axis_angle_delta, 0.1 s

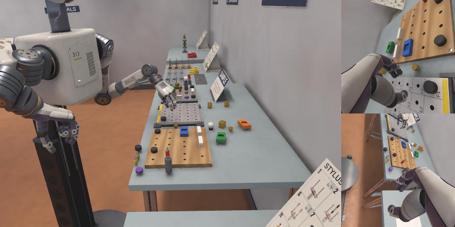R 295 -381 255, 0 0 -100, 26 97 0, 39, tips 15 20 124, 24 74 126, 6 74 125, -10 40 66, -22 39 59. L 359 341 86, 24 15 -96, -77 63 -10, 37, tips 15 -22 124, 23 -74 125, 6 -75 125, -10 -40 65, -21 -39 59. Base. Camera 792 -872 589, -31 87 -39, 95 31 -5

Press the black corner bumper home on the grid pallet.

right position: 0.0 0.0 0.0; thumb: 0.0 0.0 0.0; index: -0.1 0.0 0.0; middle: 0.0 0.1 0.0; ring: 0.0 0.0 0.0; little: 0.0 0.0 0.0
left position: -1.3 -0.5 0.0; rotation: -0.52 0.70 0.49 9.2; gripper: 4.4; thumb: 0.0 0.5 0.0; index: 0.0 -0.2 0.1; middle: 0.0 -0.1 0.0; ring: 0.0 0.0 0.1; little: 0.0 0.0 0.1
